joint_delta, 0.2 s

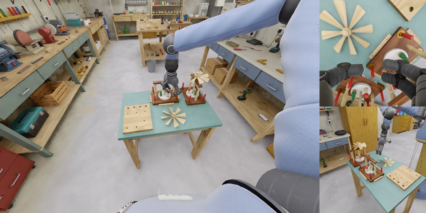R joints 117 35 -124 111 -69 3 130, 771 -225 175, 18 -10 -98, 84 54 10, 36, tips 0 -30 159, 15 28 160, -15 29 160. Torso joints 660. Base. Camera 137 -20 697, 69 -13 -71, -19 -98 0

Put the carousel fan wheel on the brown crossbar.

R489523486565526427442500t500500500i500500500m500500500 T499 B500500500
